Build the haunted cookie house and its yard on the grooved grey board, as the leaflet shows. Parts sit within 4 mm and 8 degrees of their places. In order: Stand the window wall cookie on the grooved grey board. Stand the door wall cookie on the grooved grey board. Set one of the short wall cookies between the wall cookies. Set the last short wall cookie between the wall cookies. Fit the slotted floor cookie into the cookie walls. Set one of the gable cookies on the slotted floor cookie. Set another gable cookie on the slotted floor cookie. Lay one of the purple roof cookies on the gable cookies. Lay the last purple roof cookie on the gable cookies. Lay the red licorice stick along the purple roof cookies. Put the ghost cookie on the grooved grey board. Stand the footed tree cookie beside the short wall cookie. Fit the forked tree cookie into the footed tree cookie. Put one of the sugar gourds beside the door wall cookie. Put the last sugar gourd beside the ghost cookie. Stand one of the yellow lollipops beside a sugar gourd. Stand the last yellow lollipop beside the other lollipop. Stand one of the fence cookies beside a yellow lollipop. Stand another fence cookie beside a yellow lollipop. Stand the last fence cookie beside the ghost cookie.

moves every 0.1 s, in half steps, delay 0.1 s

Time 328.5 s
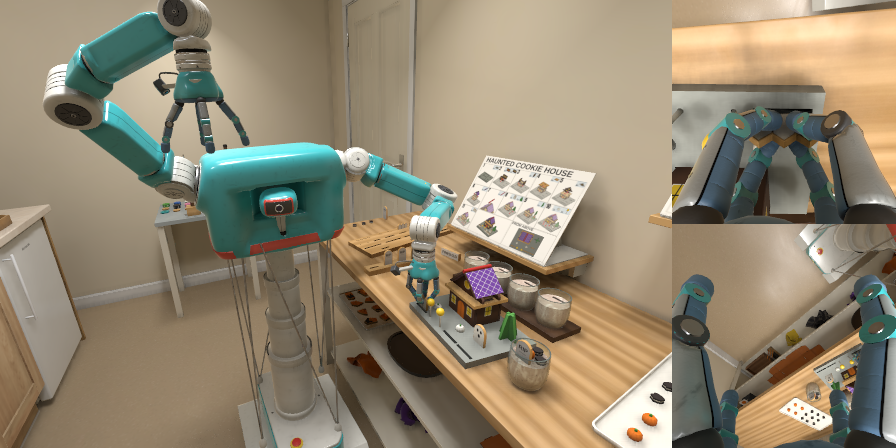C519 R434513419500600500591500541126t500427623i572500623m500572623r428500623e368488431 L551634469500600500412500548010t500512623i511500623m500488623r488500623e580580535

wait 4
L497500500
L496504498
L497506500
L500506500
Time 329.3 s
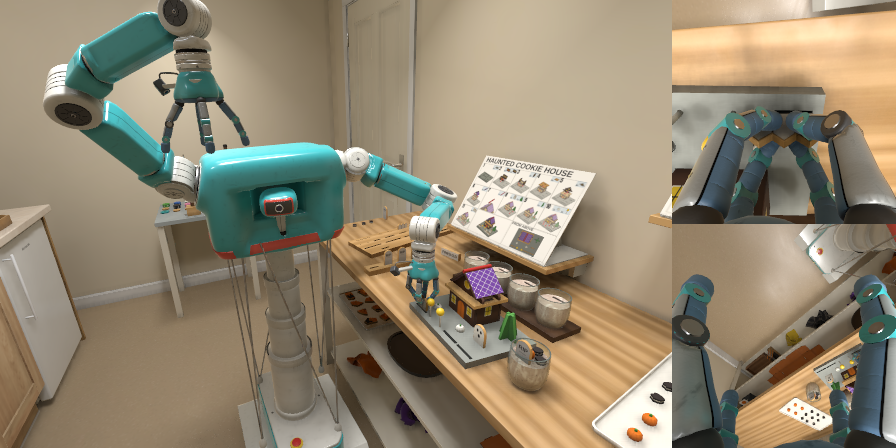C519 R434513419500600500591500541126t500427623i572500623m500572623r428500623e368488431 L551635468500600500412500548010t500512623i511500623m500488623r488500623e579581535

hold
hold
hold
L500506503i494500497m501505497
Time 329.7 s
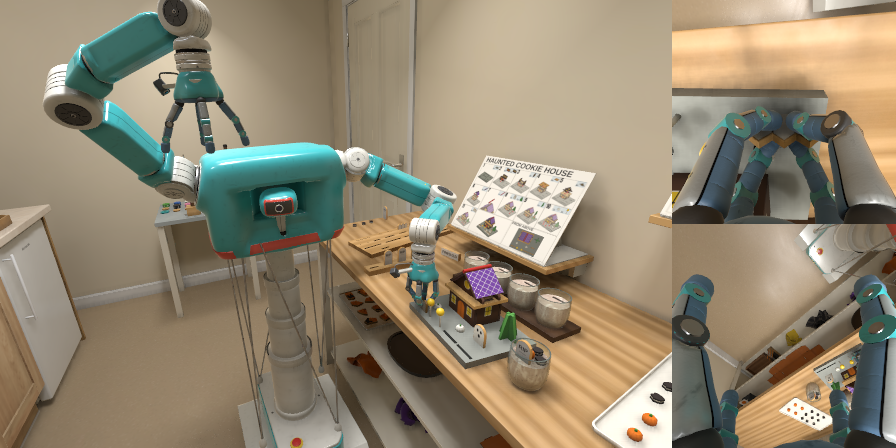C519 R434513419500600500591500541126t500427623i572500623m500572623r428500623e368488431 L551636468500600500412500548010t500512623i511500623m500488623r488500623e579581535

L500514503
hold
hold
hold
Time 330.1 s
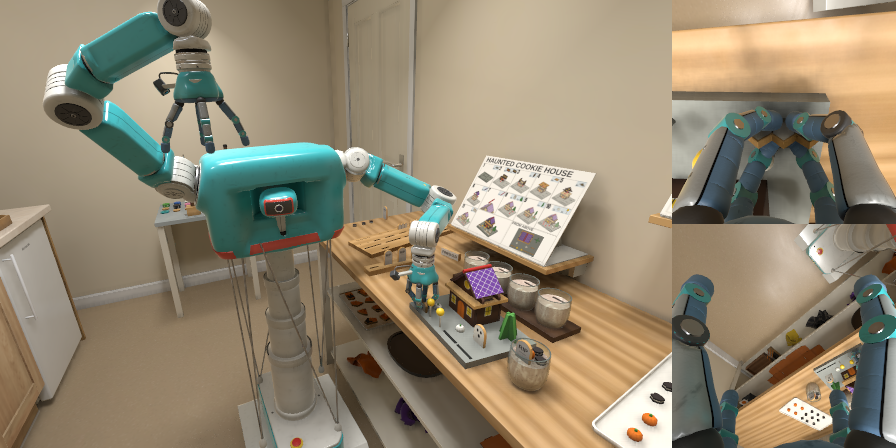C519 R434513419500600500591500541126t500427623i572500623m500572623r428500623e368488431 L551638468500600500412500548011t500512622i512500623m500487623r487500623e579582535

Lt500498499i497500499m501503499r502500499
Lt500500499i499500500m500501500r501500500
Lt500502500i501500500m500498500r499500500
L499500501t500503500i503500500m500497500r497500500
Lt500504501i504500500m500496500r496500500
Lt500507500i508500499m500493500r493500500
Lm500495500r494500500
Lt500504500i505500500
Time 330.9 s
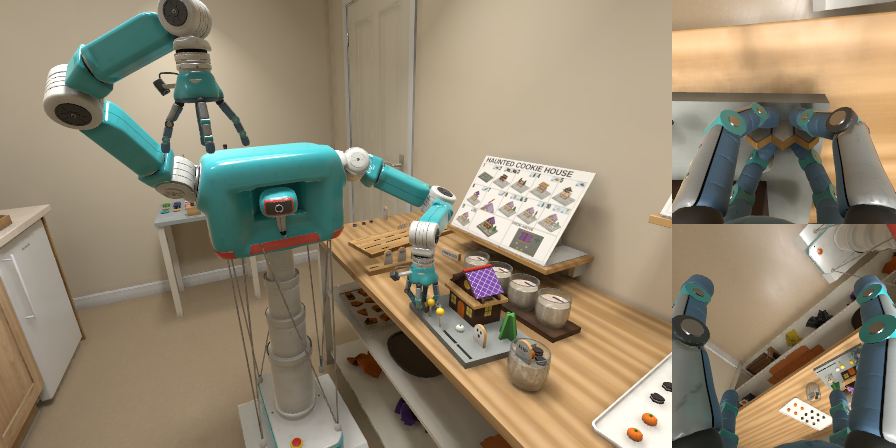C519 R434513419500600500591500541126t500427623i572500623m500572623r428500623e368488431 L550638468500600500412500548022t500518623i517500623m500482623r483500623e579582535

hold
hold
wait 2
L500488500
L500474500
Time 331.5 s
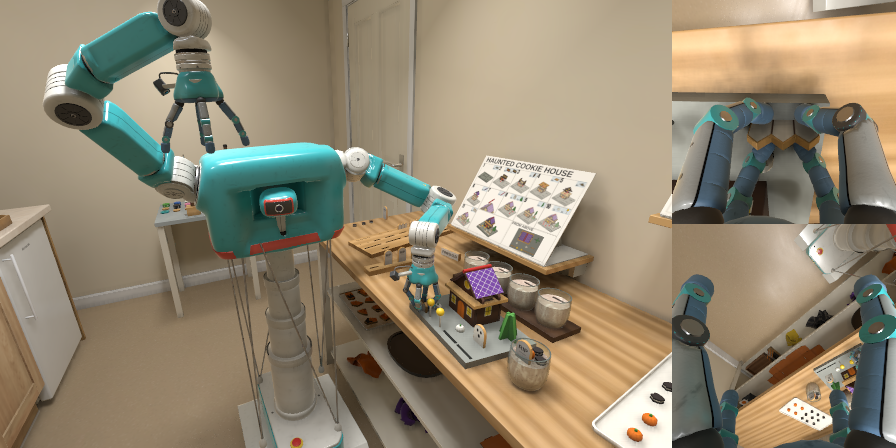C519 R434513419500600500591500541126t500427623i572500623m500572623r428500623e368488431 L550638468500600500412500548027t500520623i520500623m500480623r479500623e579582535

L500456503
L500440503
L499428501e509476492
L499418501
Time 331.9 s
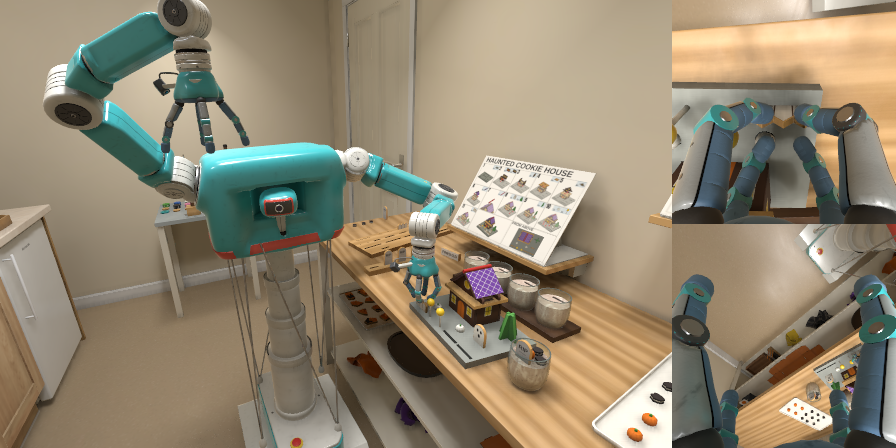C519 R434513419500600500591500541126t500427623i572500623m500572623r428500623e368488431 L551628468500600500412500548027t500520623i520500623m500480623r479500623e581577534

L499424501
L499444501e513458491
L499468501e512462495
hold
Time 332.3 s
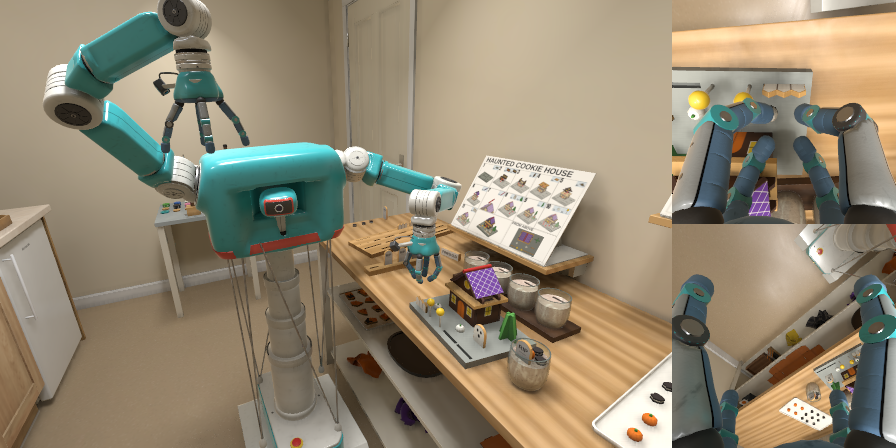C519 R434513419500600500591500541126t500427623i572500623m500572623r428500623e368488431 L551614468500600500412500548027t500520623i520500623m500480623r479500623e583569532

hold
hold
hold
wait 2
Le493524498
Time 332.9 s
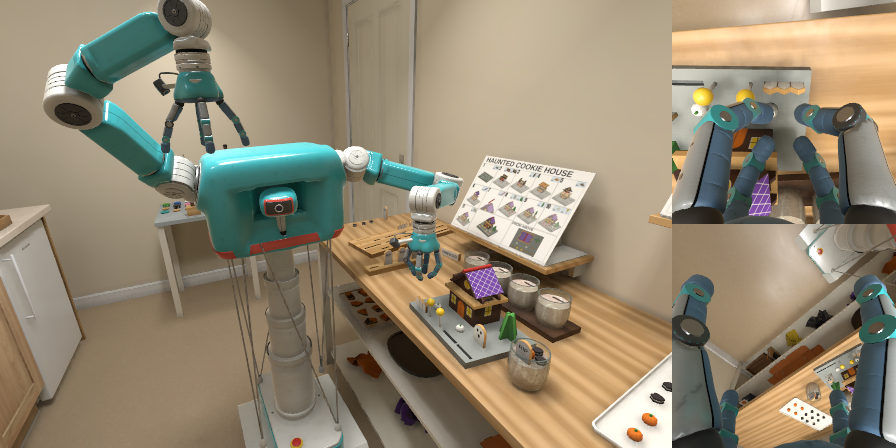C519 R434513419500600500591500541126t500427623i572500623m500572623r428500623e368488431 L550614468500600500412500548027t500520623i520500623m500480623r479500623e583569532

Le485548498
L501498501e479558497
Le475558496
L500498503e473554494
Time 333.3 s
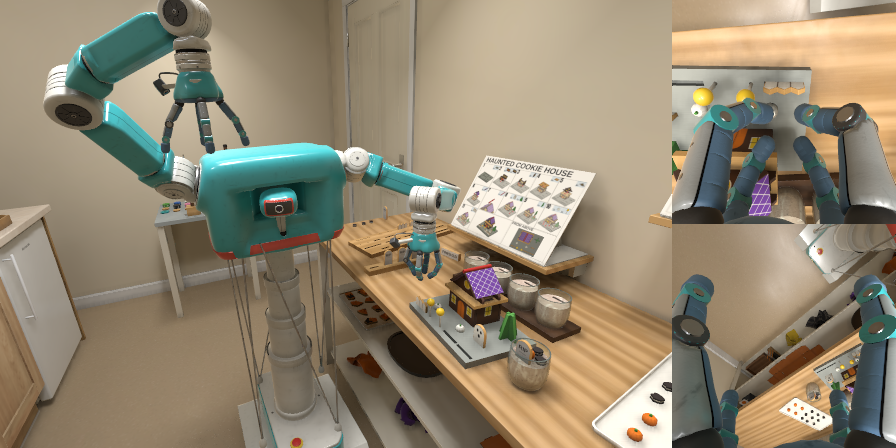C519 R434513419500600500591500541126t500427623i572500623m500572623r428500623e368489432 L551614468500600500412500548027t500520623i520500623m500480623r479500623e579580532

Le483532496
hold
hold
L500494503
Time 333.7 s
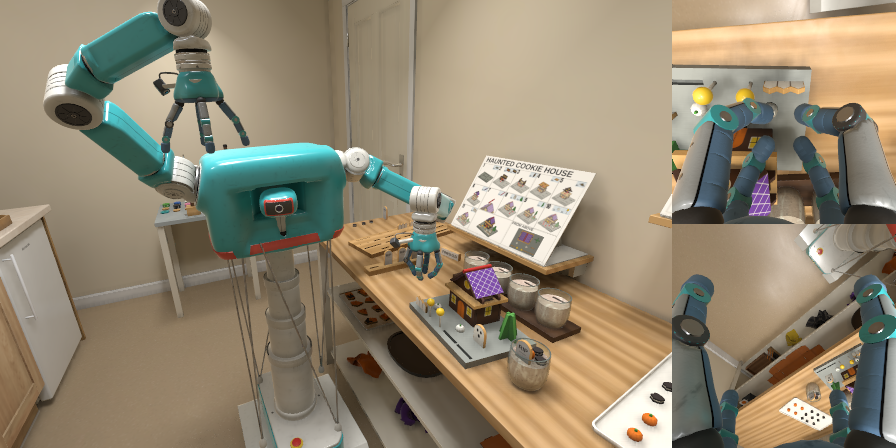C519 R434513419500600500591500541126t500427623i572500623m500572623r428500623e368488431 L551614468500600500412500548027t500520623i520500623m500480623r479500623e577584531

L504478507500498500500e511480503
L509462519500494500500e523456517
L527468548500486500500e535430557
L543482577500476500500e534424598
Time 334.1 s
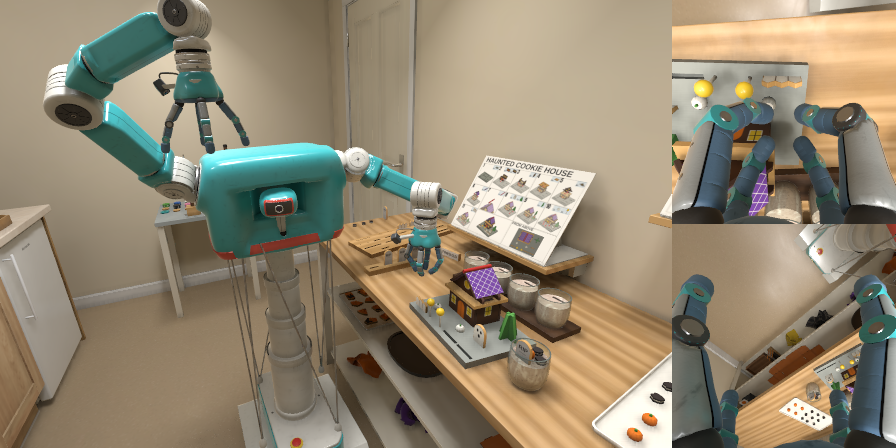C519 R434513419500600500591500541126t500427623i572500623m500572623r428500623e368488431 L552609471500600500411500545027t500520623i520500623m500480623r479500623e582575537

L552494593500470500500e522434620
L550498595500470500500
L546500590500472500500
L544500585500474500500
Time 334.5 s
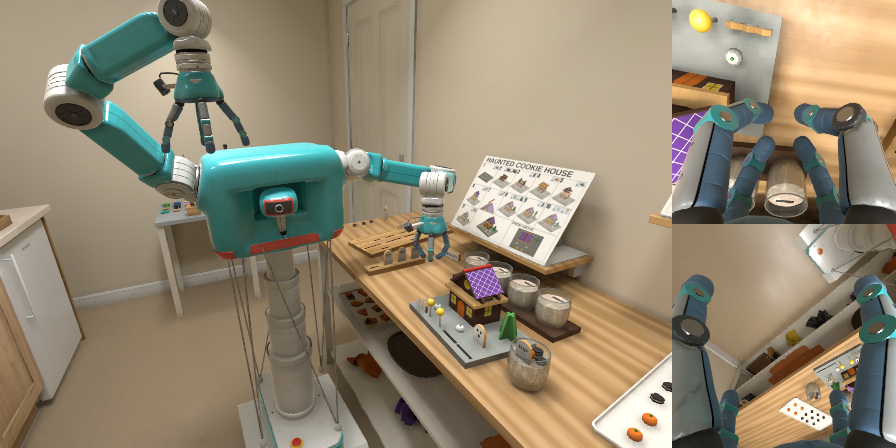C519 R434513419500600500591500541126t500427623i572500623m500572623r428500623e368488431 L563608490500600500403500525027t500520623i520500623m500480623r479500623e584561562

L538500581500476500500e476456596
L534500580500476500500e468482587
L534502583501474501500e461504586
L536502588501472501500e451524589
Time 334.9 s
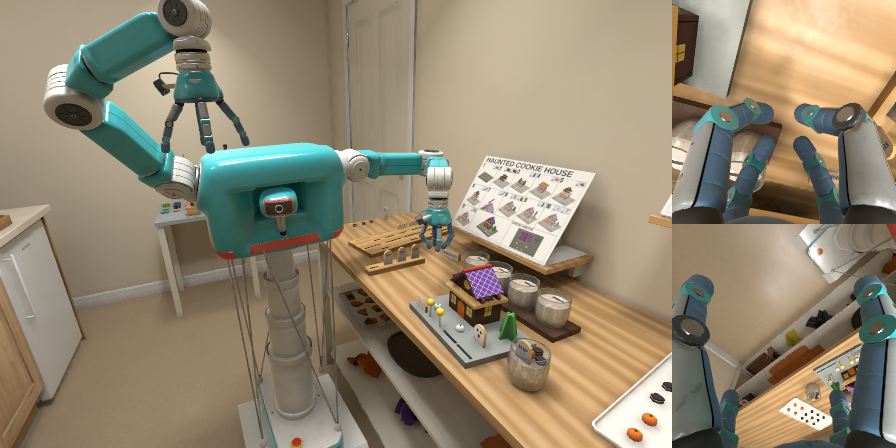C519 R434513419500600500591500541126t500427623i572500623m500572623r428500623e368488431 L571608507500600499400500507027t500520623i520500623m500480623r479500623e577556582

L538504600501470499500
L537502607501468499500
L532502608501468499500
L531502609501468499500
